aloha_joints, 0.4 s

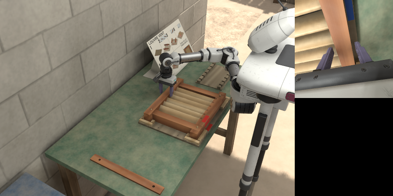R joints 63 98 -84 110 -80 93 -42, 699 -59 77, 0 0 -100, 100 0 0, 56. Torso joints 563. Base. Camera -38 1237 1171, 45 -66 -60, -84 -53 -4
[1.101, 1.707, -1.463, 1.923, -1.404, 1.626, -0.736, 0.51, 0.563, 0.000, 0.000, 0.000]

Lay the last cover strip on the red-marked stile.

[1.099, 1.746, -1.410, 1.901, -1.351, 1.665, -0.744, 0.51, 0.563, 0.000, 0.000, 0.000]
